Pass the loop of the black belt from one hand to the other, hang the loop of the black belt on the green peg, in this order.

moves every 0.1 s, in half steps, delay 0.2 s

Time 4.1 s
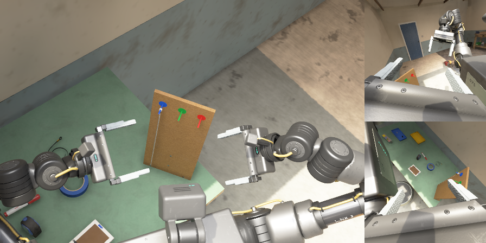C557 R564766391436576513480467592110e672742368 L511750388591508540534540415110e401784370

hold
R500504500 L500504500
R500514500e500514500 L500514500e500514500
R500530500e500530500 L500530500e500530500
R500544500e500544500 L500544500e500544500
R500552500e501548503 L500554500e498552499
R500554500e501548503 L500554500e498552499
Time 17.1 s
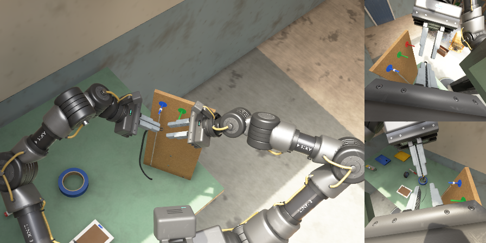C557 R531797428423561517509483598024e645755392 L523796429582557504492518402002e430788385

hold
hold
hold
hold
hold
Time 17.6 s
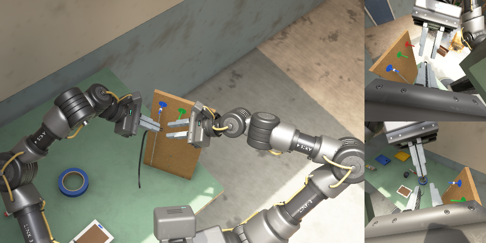C557 R531797428423561517509483598024e645755392 L523796429582557504492518402002e430788385

hold
hold
hold
hold
hold
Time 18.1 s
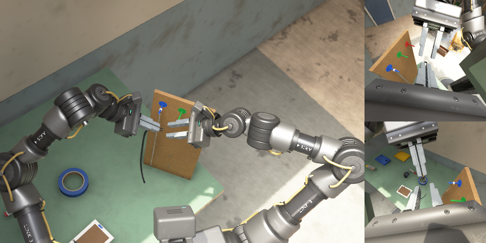C557 R531797428423561517509483598024e645755392 L523795429582557504492518402002e430788385

hold
hold
hold
hold
hold
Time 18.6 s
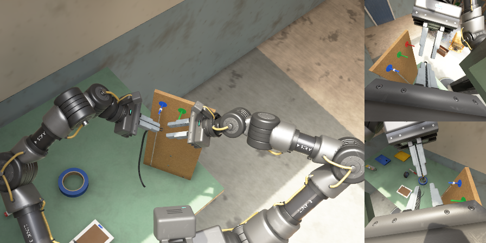C557 R531797428423561517509483598024e645755392 L523795429582557504492518402002e430788385

B499500502
B494500512
B487500528
R498498495 B478499546
L495496491 B472498559
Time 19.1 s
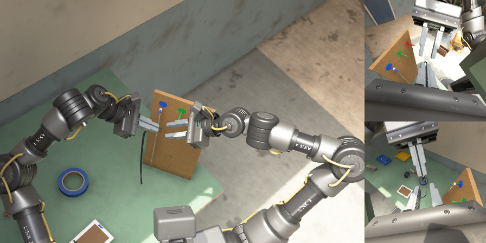C557 R531797428423561517508483598024e645755392 L522796429582557504493517402002e430788383

R496496489 B468498568
R496498494 B466498569
L502500501 B466498568
B471498560
B477499548
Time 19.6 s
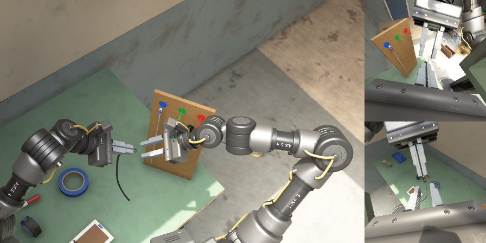C557 R511797408421562499485483597024e633755400 L503795407579557523516518403002e424788346

R501500503 B485499530
L499502506 B493500513
R503502508 L503502508
hold
hold
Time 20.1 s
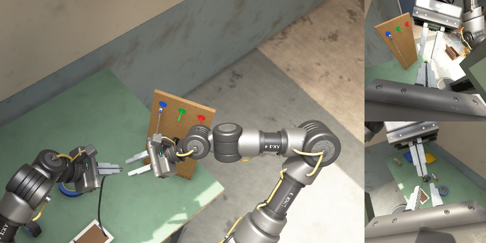C557 R504797396422561489473483595024e624755403 L497795393575557533528518406002e426788319

hold
L498498495
hold
hold
hold
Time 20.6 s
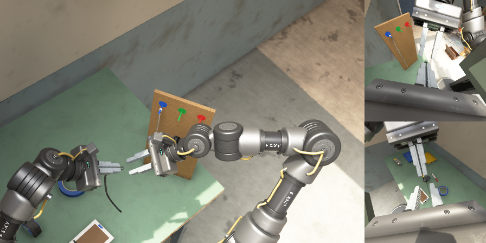C557 R505797396422561489473483595024e624755403 L497795394575557533527518405002e426788320

hold
hold
hold
R493502497
R487504499
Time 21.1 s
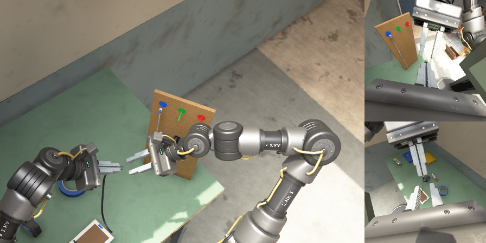C557 R505797397422561489473483595024e624755403 L497795395575557533527518405002e426788320

R481506498
R479508497500498500500
R484506497
R490502498
hold
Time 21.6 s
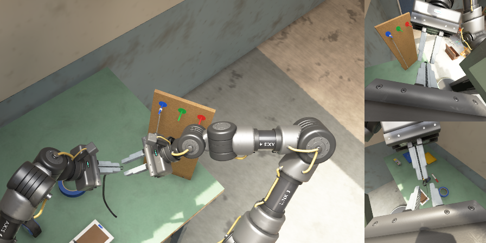C557 R501799396422561488472483595024e621754404 L497795395575557533527518405002e426788320

hold
R502502501500500500476
R500502500
hold
hold
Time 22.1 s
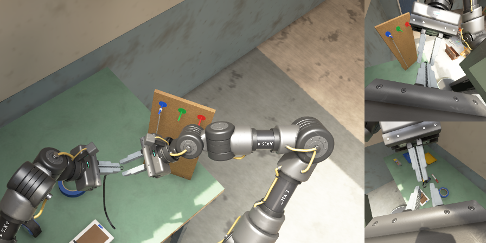C557 R500799396422561488472483595024e619754404 L497795395575557533527518405002e426788320

hold
hold
hold
hold
L500500500500500500526
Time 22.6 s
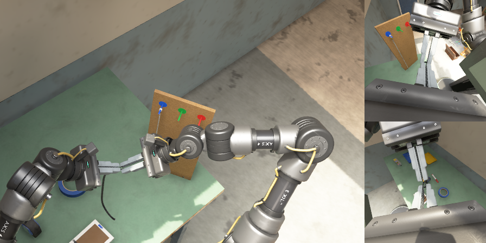C557 R500799396422561488472483595008e619754404 L497795395575557533527518405002e426788320

hold
hold
hold
hold
hold
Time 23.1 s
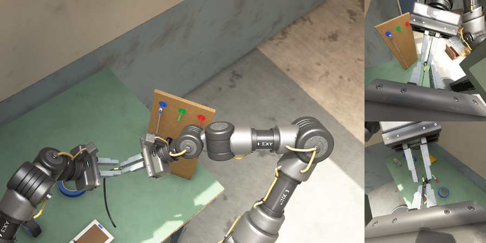C557 R500799396422561488472483595008e619754404 L497795395575557533527518405027e426788320

hold
L493494497
L484488492
L469476486
L458468481
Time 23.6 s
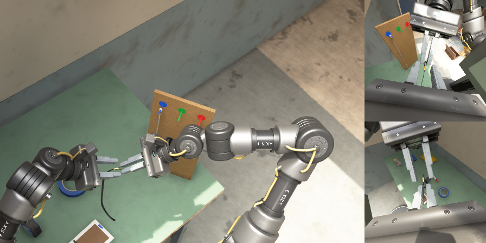C557 R500799396422561488472483595008e619754404 L496795394575557533528518405028e426788320

R507504508505500498500 L446458478
R519510520513500495500 L439454474497500501500e501446454
R536520536523500488500 L443456476e507444455
R552526550529498485500e523504488 L457466483
R560530561533496482500e527512499 L474480490
